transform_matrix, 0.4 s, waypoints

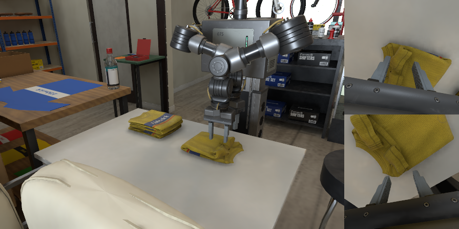R 368 131 107, 0 0 -100, -36 -93 0, 49. L 509 150 104, 0 0 -100, 14 -99 0, 49. Base. Camera 1305 570 560, -72 -59 -37, -62 78 -3
right matrix: 0.931 -0.365 -0.004 0.368 -0.365 -0.931 -0.002 0.131 -0.004 0.003 -1.000 0.107; gripper: 0.049
left matrix: 0.990 0.144 0.002 0.509 0.144 -0.990 -0.002 0.150 0.002 0.002 -1.000 0.104; gripper: 0.049
base: 0.000 0.000 0.000

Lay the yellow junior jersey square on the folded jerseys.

right matrix: 0.930 -0.366 -0.006 0.368 -0.366 -0.930 -0.006 0.131 -0.003 0.008 -1.000 0.107
left matrix: 0.990 0.143 0.002 0.509 0.143 -0.990 -0.002 0.150 0.002 0.002 -1.000 0.104
base: 0.000 0.000 -0.003
